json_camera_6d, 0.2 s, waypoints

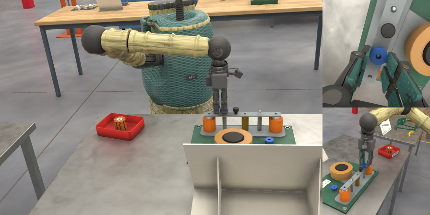R 226 -3 1415, 10 89 44, -17 45 -88, 31. Camera 754, -10 -89 -44
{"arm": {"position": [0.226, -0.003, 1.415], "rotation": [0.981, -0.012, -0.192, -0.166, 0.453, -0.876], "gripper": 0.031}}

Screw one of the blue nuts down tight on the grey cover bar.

{"arm": {"position": [0.229, -0.005, 1.420], "rotation": [0.809, 0.189, -0.557, -0.580, 0.413, -0.703], "gripper": 0.022}}
